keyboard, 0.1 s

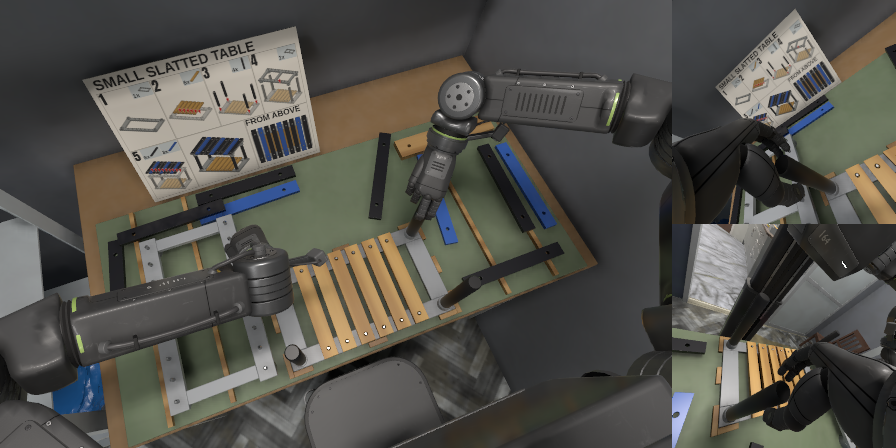R 181 641 313, -1 100 0, -35 0 -94, 43, tips 12 12 104, 20 67 105, 5 67 105, -8 33 56, -18 33 50. L -114 642 205, 3 100 -1, 51 -2 -86, 42, tips 12 -12 104, 20 -67 105, 6 -67 105, -9 -33 55, -18 -33 50. Base. Camera 847, 2 92 38, 100 -2 0

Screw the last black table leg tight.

R> d1 r10 q1 L> a5 r14 s1 q7 j1
